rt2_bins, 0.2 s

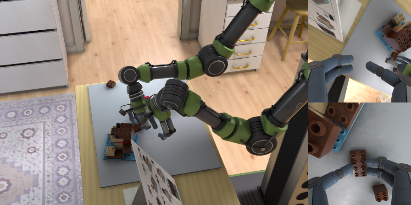R 584 -126 12, 1 1 -100, 41 -91 0, 24, tips 0 -21 130, 12 19 131, -12 20 131. L 544 79 188, 0 1 -100, 47 -88 -1, 24, tips 0 21 130, 12 -20 131, -12 -20 131. Base. Camera 733 989 1200, -14 -72 -68, -98 19 0

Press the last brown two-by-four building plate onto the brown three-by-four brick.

0 128 128 128 128 128 128 248 128 132 128 128 124 128 128 124 128 128 128 128 128 128 128 206 128 128 128 128 128 128 128 128 128 128 128 128
